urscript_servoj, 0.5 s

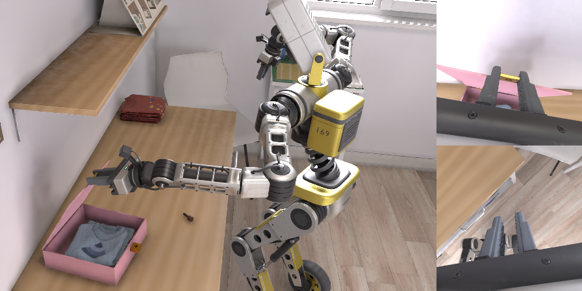R joints 125 66 -108 126 -85 83 -124, 394 -248 251, 30 2 -95, 6 -100 0, 18. L joints 96 131 -95 98 112 -19 -26, 286 713 273, 87 39 -29, 41 -91 0, 26. Torso joints 339. Base. Camera -556 1301 1002, 51 -68 -53, -78 -63 6
servoj([2.1752, 1.1568, -1.8798, 2.2051, -1.4808, 1.4567, -2.1714]) # right
rq_move(212) # right
servoj([1.6680, 2.2818, -1.6498, 1.7147, 1.9489, -0.3284, -0.4600]) # left
rq_move(195) # left
set_torso([0.339])
set_base([0.000, 0.000, 0.0000])

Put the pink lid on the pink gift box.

servoj([2.1744, 1.1566, -1.8802, 2.2051, -1.4815, 1.4559, -2.1712]) # right
servoj([1.6405, 2.3695, -1.6702, 1.7737, 1.9971, -0.3641, -0.5240]) # left
rq_move(197) # left
set_base([0.000, 0.000, -0.0004])
